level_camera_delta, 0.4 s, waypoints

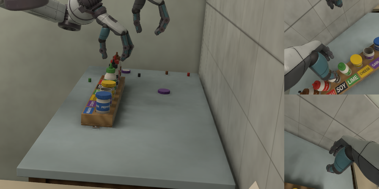R 37 217 1522, 0 100 0, 99 0 -17, 46, tips 21 24 153, 34 91 154, 9 91 154. L -90 360 1704, 1 100 0, -99 1 17, 55, tips 21 -20 153, 34 -95 155, 9 -96 155. Base. Camera 554, 2 29 96, 100 -7 0

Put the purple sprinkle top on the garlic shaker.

R500501500500500500499t500500500i500500500m500500500 L509500600500496500499t500500500i500500500m500501500 B500500500
